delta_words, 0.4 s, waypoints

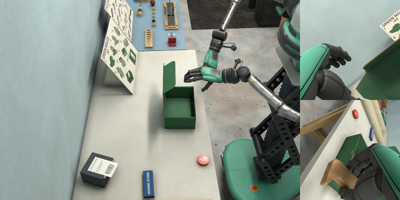R 257 1141 1379, -43 90 0, -3 -1 -100, 26, tips 15 21 124, 21 63 126, 4 62 125, -12 61 122, -28 82 109. L 167 970 1118, -58 80 14, 78 60 -20, 83, tips 15 2 124, 21 -96 125, 4 -96 125, -12 -96 122, -28 -97 106. Base. Camera 2085, -3 69 72, 100 4 0

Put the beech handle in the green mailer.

R left 1 near 2 tipaway 0 close 14t501524493i499485495m500496499r500495498l500501500 L left 2 down 1 near 2 tipaway 0 open 1t500500500i500500500m500500500r500500500l500500500 B545537500
